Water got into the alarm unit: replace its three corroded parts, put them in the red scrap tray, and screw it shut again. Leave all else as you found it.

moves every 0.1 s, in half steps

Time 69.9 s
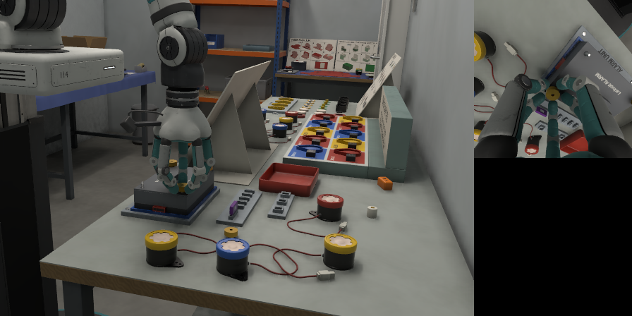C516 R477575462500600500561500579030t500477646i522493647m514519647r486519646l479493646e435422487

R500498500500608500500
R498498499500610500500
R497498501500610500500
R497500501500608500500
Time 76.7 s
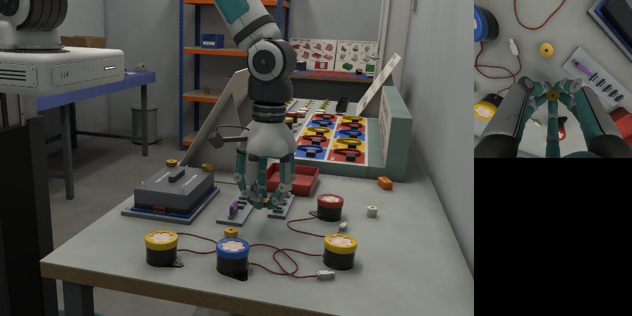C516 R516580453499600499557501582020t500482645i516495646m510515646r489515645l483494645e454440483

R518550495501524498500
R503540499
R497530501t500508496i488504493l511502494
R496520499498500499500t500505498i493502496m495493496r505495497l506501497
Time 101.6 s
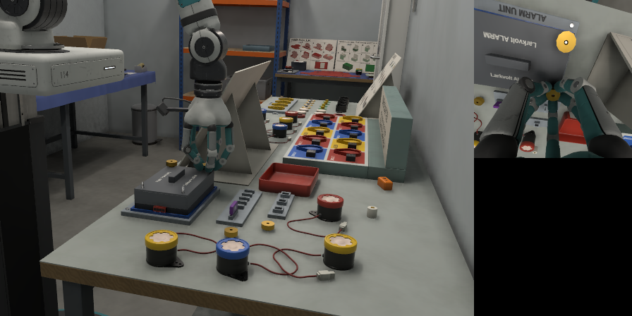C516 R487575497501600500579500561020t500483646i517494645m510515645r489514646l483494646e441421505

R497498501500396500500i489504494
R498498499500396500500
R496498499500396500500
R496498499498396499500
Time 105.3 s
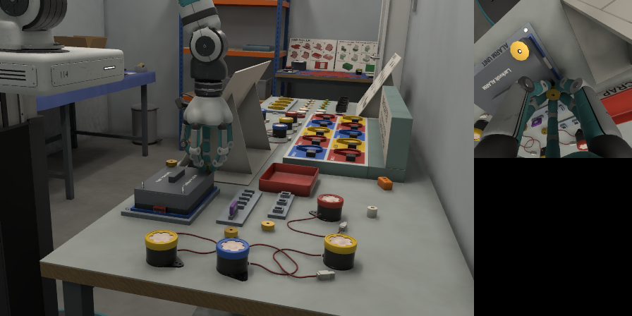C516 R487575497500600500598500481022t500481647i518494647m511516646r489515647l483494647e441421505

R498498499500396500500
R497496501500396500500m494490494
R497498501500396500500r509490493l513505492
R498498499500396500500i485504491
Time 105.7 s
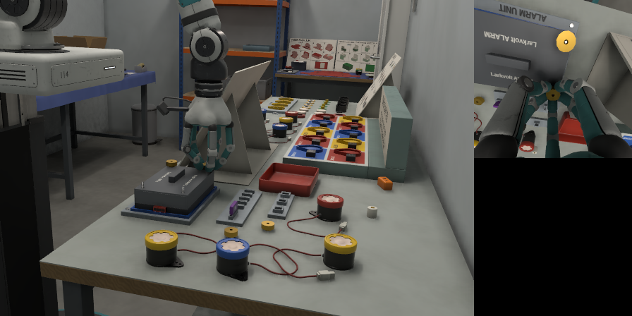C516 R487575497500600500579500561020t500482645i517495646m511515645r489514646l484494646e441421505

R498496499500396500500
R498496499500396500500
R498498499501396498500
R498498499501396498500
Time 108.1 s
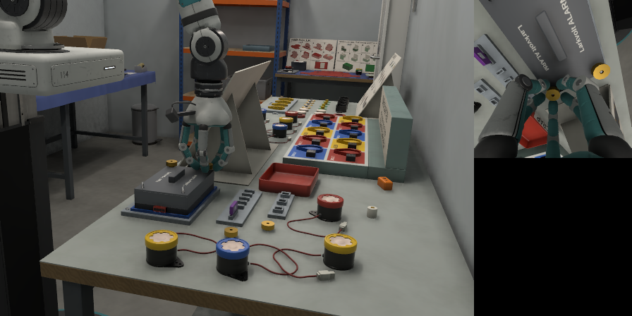C516 R487575497500600500524500597029t500478646i522493647m513518647r487518646l479493647e441421505

R497498498500606500500t500499500l499499500
R498498499500604500500
R498498499500604500500m500501500
R498498499500606500500
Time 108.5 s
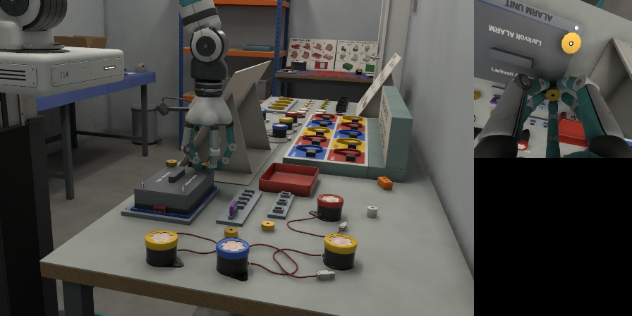C516 R487575497500600499585501552030t500477646i522493647m514519646r487518646l478493647e441421505

R498498499501606498500
R498498499501606498500t500501500i499500500m499499500r500499500l501501500
R497498498500606500500t500504500i495501500m497496500r502497500l505502500
R498500499500600500500r502496500
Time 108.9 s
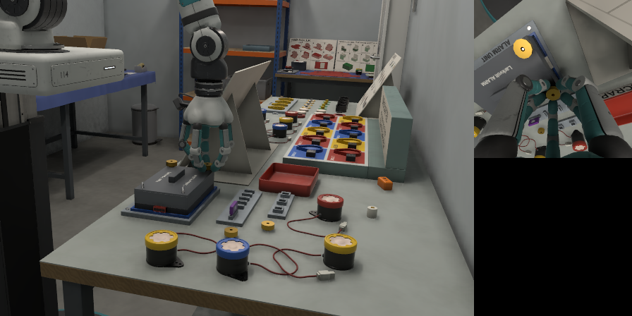C516 R487575497500600499597500478026t500479646i520493647m512517647r488517646l480494647e441421505

R497500501500564500500t500504500i495502500m497496500r503496500l505501500
R497498501500516500500t500501499i497501498m498498498r502498498l503501498
R498498499500462500500t500505497i492503495m495493495r505494495l509502495
R498498499500420500500t500509495i487504492m492489492r508489492l514504492
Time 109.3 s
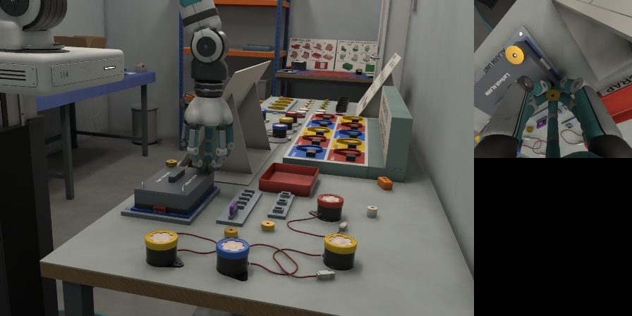C516 R487575497499600499598500479021t500481646i517495646m510515645r489515645l483494646e442422505

R498496499500400500500t500509495i486504492m492489493r508489493l514505492
R497496498500396500500
R497496498500396500500i487503493m493490494l513506492
R498496499500396500500t500508496
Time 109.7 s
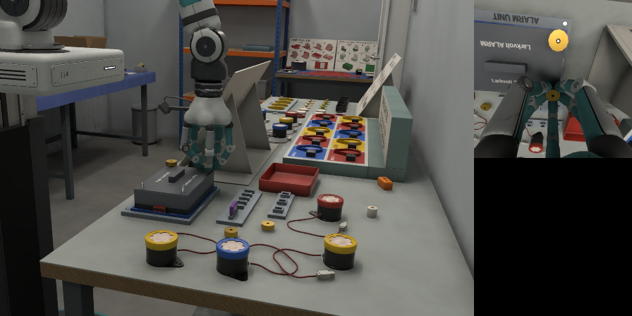C516 R487575497500600499585501552020t500482645i517495646m510515645r489514645l483494646e441421505

R498498499500396500500m494489493
R498498499500396500500
R498496499500396500500
R498496499500396500500
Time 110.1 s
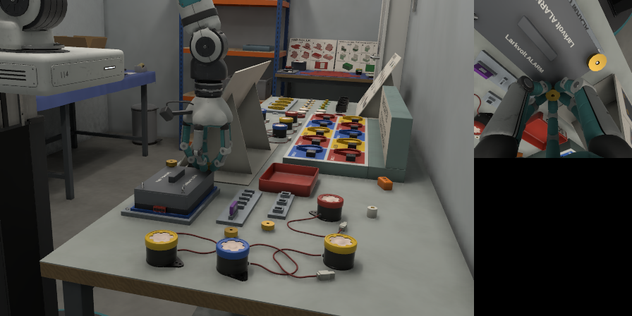C516 R487575497500600499526500597020t500482645i517495646m510514645r489514645l483494646e441421505

R498496499500396500500
R498496499500398500500i486502493m493490494l512507493
R498496499500398500500
R498496499500396500500
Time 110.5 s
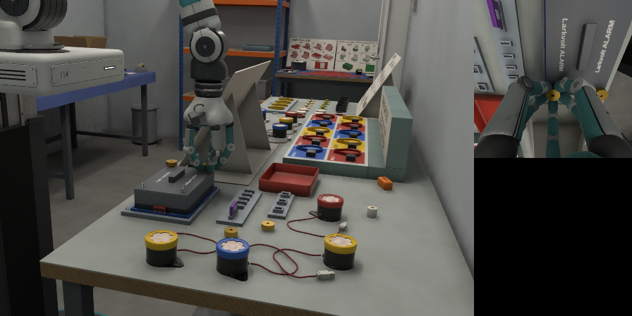C516 R487575497500600500453500588020t500482645i517494646m510514645r490514645l483495646e441421505

R498498499500396500500
R498498499500400500500t500507497i489502494m494492495r506492495l510505494
R497496501500432500500t500503499i496501498m498497498r502497498l504502498
R497496501500468500500t500499500i501500500m500501500r499500500l499500500
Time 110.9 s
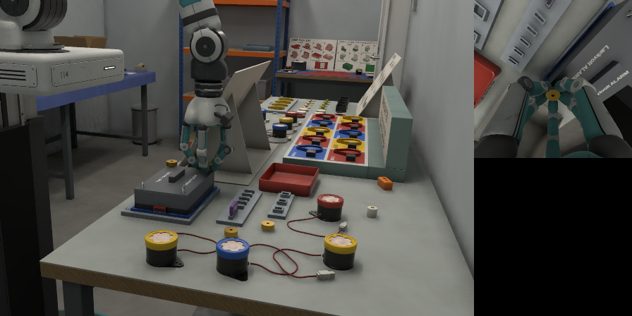C516 R487575497500600500412500547021t500481646i518494646m511515646r489515645l483495646e441421505

R497498498500490500500
R497498498t500499500m501500500r500501500l499500500
Ri500499500m501500500r500501500
Rt500498500i501499500m501501500l499500500
R498498499500506500500l499500499
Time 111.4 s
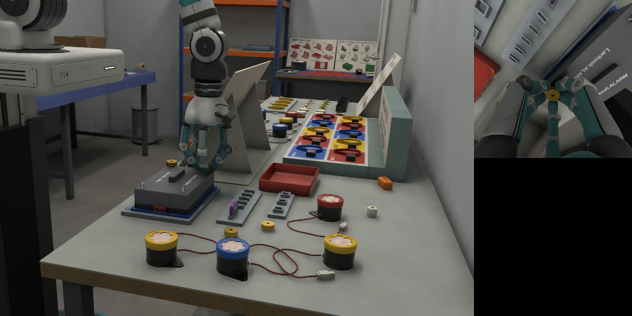C516 R487575497500600500411500545025t500479646i519494646m512516646r488516646l481494646e441421505

R498498499500540500500t500499499
R498498499500578500500t500501500
R498498499500600500500t500501500
R498498499501606498500t500499501i502499500m501501500r499501500l498499501
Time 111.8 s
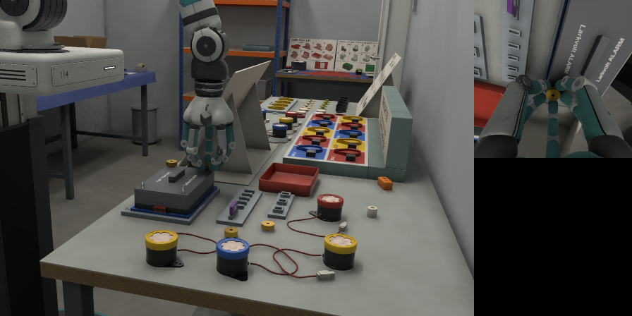C516 R487575497500600500449500586025t500479646i520494646m512517646r488517646l480494645e441421505

R497498501501606498500m501502500r499502500
R496498499500606500500
R498498499500606500500t500499500i501500500r499501500
R498498499500604500500t500499500i501500500r499501500l499500500
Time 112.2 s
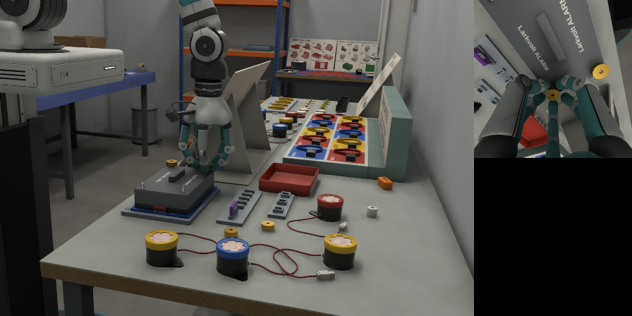C516 R487575497500600500525500597029t500478646i521493646m513518646r487518646l479493646e441421505

R498498499500604500500t500499500r499501500
R498498499500606500500m501501501r499501501
R498498499500606500500
R497498498500606500500
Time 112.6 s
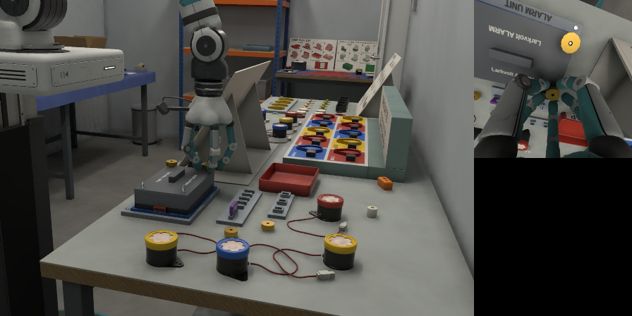C516 R487575497500600500585501552031t500477646i522493646m514519647r486519647l478493646e441421505

R497498498501606498500
R498498499499606497500m499498500r501499500
R498498499500606500500t500504501i496501501m497496500r503496500l504501501
R498498499500600500500m497495500r503496500
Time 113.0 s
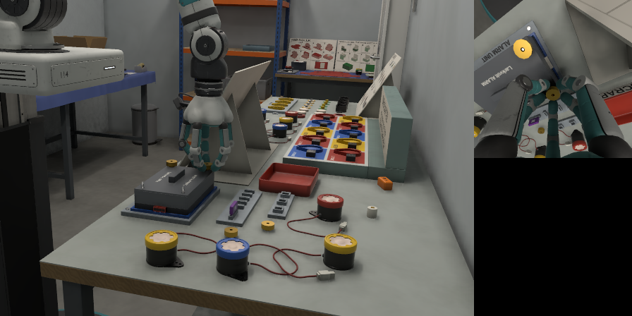C516 R487575497500600500597500477027t500479647i521493647m512517647r487518647l479493647e441421505

R498500499500562500500t500505500i495502500m497496500r503496500l505501500
R497500501500516500500t500503498i496502498m497496498r502497498l504501498
R497498498500462500500t500506496i491503495m494492495r505493495l509503495
R497498498500420500500t500510495i487504492m491488492r508488492l514504492
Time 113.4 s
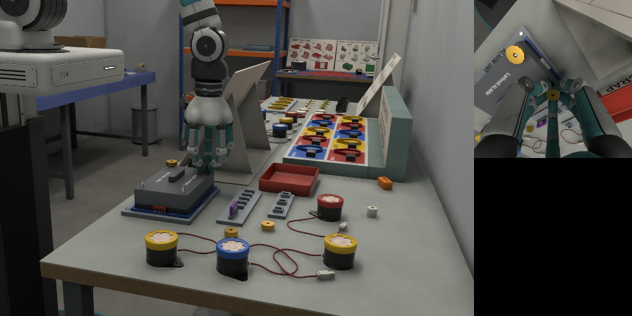C516 R487575497500600499598500479020t500482646i517495646m510515647r489515646l483494646e441421505

R498498499500400500500t500510495i485504492m491487491r509488492l515505492
R498496499500396500500i486504492l514506492
R498496499500396500500i487504493m492487492
R498496499500396500500m493487492r509489493l513507492
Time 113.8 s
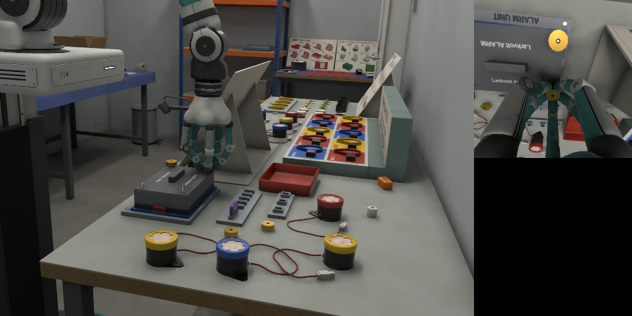C516 R487575497500600499585500552019t500482646i517494646m509514646r489514646l483494646e441421505

R498498499500396500500
R498498499500396500500
R498496499500396500500
R498496499500396500500
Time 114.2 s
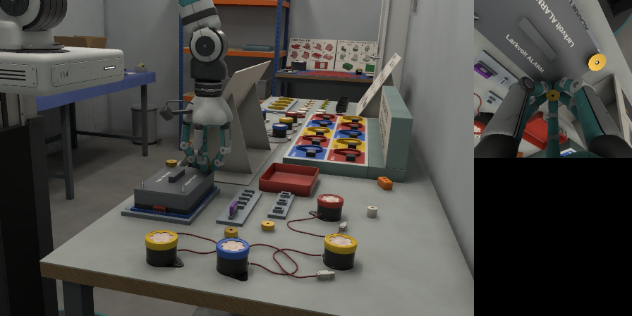C516 R487575497500600500526500597019t500482646i517494646m510514646r490514646l483494646e441421505

R498498499500398500500
R497500501500398500500
R497498501499396502500
R498498499499396502500
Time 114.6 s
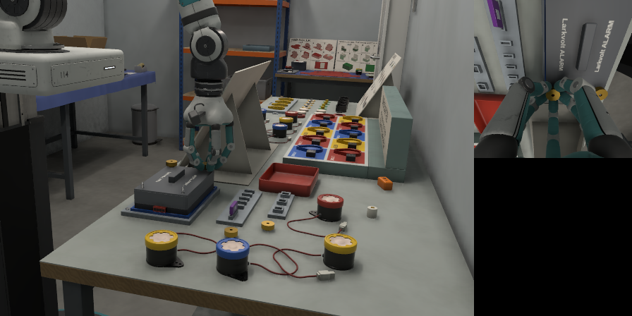C516 R487575497500600499452500588019t500482646i517494646m511514646r490514646l483494646e441421505

R498498499500396500500
R497498498500400500500
R498494499500432500500
R497490501500468500500
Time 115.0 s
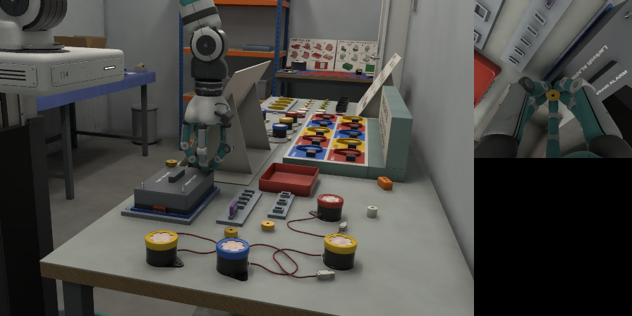C516 R487574497500600499411500546019t500482646i517494646m511514646r490515646l483495646e441421506

R498490499i487506493r507488493
hold
hold
hold
R498484499
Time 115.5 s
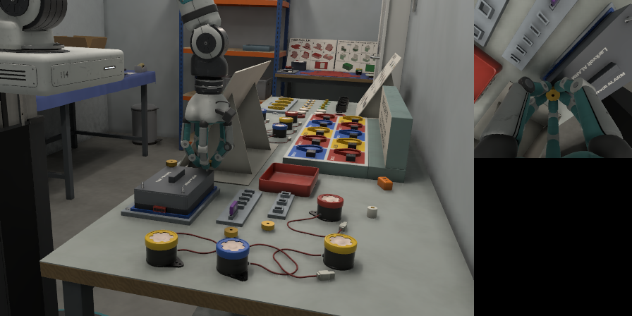C516 R487574497500600499411500545019t500482646i517494646m511514646r490514646l483495646e440421506

R502470494500504500500
R520460468501524498500
R541464436501550498500
R559480410500576500500
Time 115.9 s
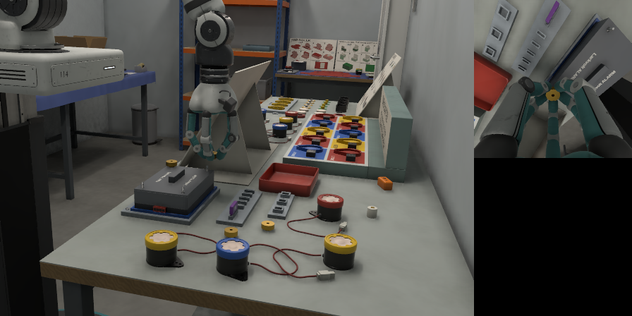C516 R491567491501600500420501560019t500482646i517494646m511514646r490514646l483495646e437419503

R566498400502594501500m491487491r507488493l513505493
R569512399500604500500
R568516401498608499500
R565518402498610499500
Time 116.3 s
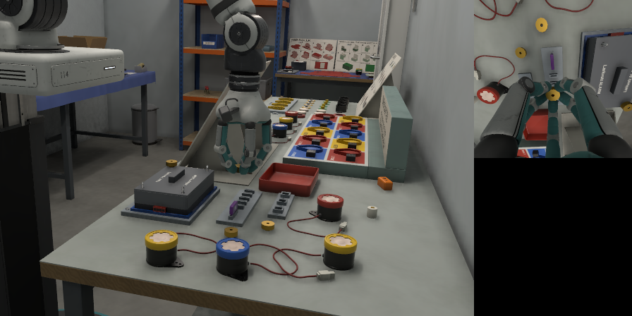C516 R506568470500600500481500598019t500482646i517494646m510514646r490514646l483494646e445427493

R565522402498610499500
R568528401498606499500
R566536404498598499500
R555546419498580499500
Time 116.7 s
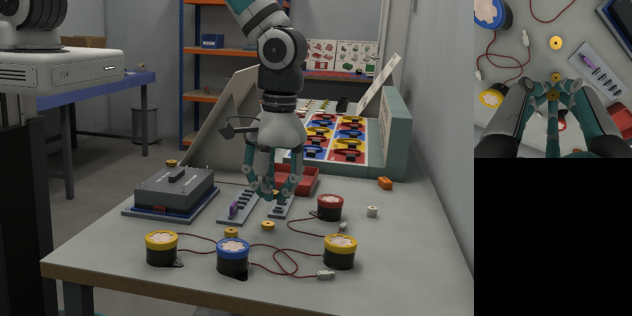C516 R521575449499600500555501583019t500482646i517494646m510514646r490514646l483494646e455442482

R539554439499558497500
R520552468499530497500i487504492l513507492
R507544490
R499532502498500499500
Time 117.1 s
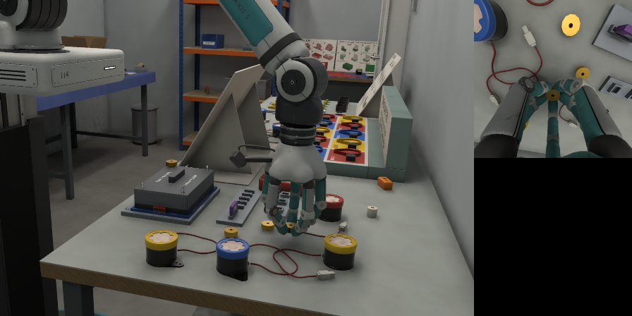C516 R527586440500600500576500565019t500482646i517494646m510514646r490514646l483494646e460455476

R498522503t500507497i490504495m494490494r506491495l510505495
R499512502t500502499i497501498m498496498r502497498l503502498
Rt500499500i501500500m500501500r499500500l500499500
Rl499500500
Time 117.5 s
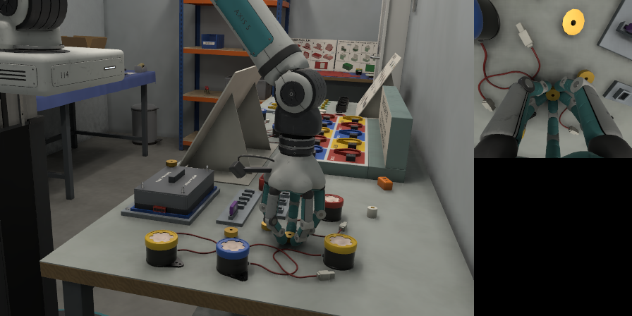C516 R527589440500600500576500565021t500481646i518494646m511515646r489515646l482494646e461457476

Rt500499500m500501500r500501500
Ri501500500m501500500r500501500l499500500
Rt500497499i503499499m502502499r498502499l497499499
Rt500495500i506498500m504505500r496505500l495498500
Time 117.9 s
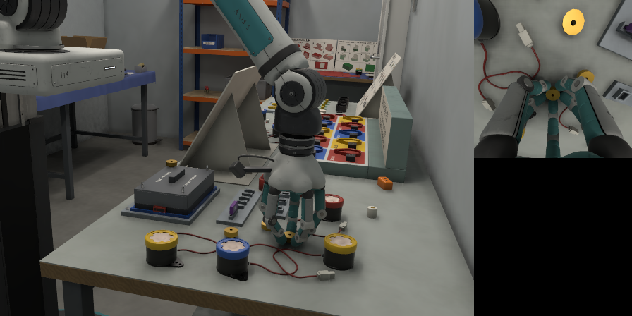C516 R527589441500600500576500566024t500479646i519493646m512516646r488516646l480493646e461457476

Rt500495500
hold
R497482501l498500500
R496462502500502500500i500501500m500499500r501500500l500501500
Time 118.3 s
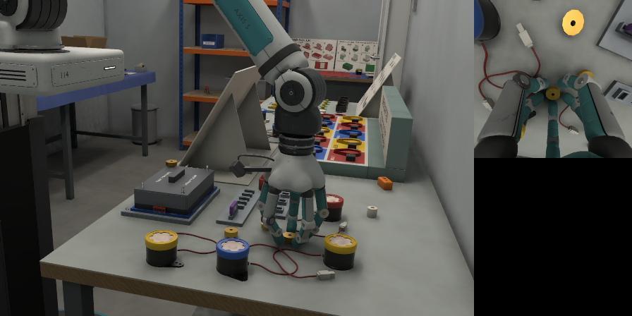C516 R527588441500600500575500566035t500475646i525492646m515521647r485521646l476492647e461456476

R478444521500516500500m500499500r501499500
R454436546500536500500
R431440569500556500500i499500500
R418452584500570500500
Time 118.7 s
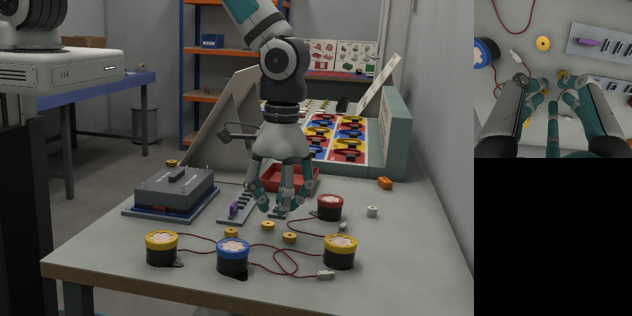C516 R518576449500600499589500545034t500475646i524493646m515520647r486520646l476493647e454441482

R412462590500582500500
R411466591502590501500
R410470589503594499500
R414474587503594499500
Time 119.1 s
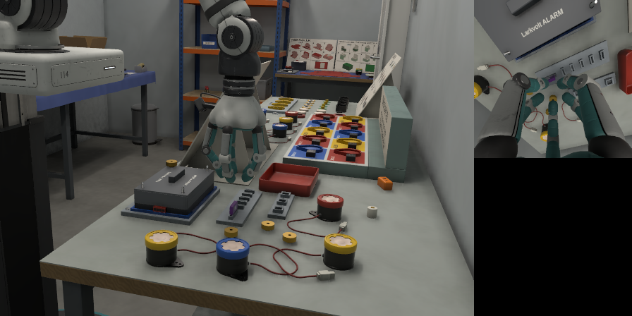C516 R500569468501600499599499483034t500475646i524492646m515520647r486520646l476493647e442425493

R415476585502592501500
R415478585502590501500
R413482588502586501500
R408486592502582501500
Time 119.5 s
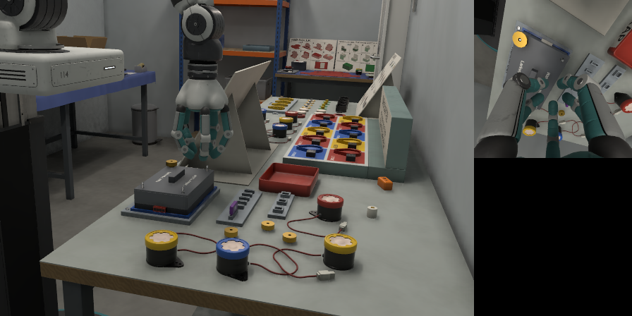C516 R482564487500600499568499426034t500475646i524492646m515520647r486520646l476493647e430415503

R415496585502570501500
R427514571501554498500
R450534548501536498500
R475548522502516501500
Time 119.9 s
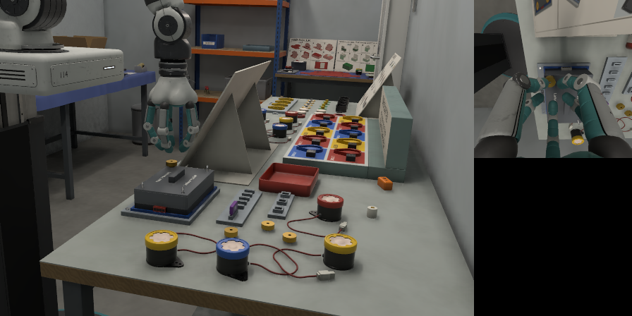C516 R467567502501600499533498405034t500475646i524492646m515520647r486520646l476493647e425412509

R495548504
R501538498
R499522497
R497510498
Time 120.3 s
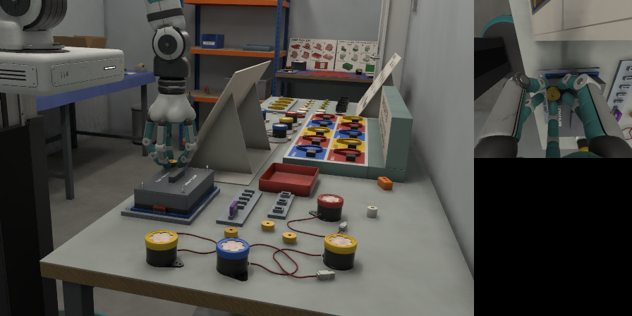C516 R466575503500600499531499405034t500475646i524492646m515520647r486520646l476493647e434416508

hold
hold
R497498498t500501500i499500500m499499500r501499500l502500500
R498498496t500504500i496501500m497496500r503496500l505501500
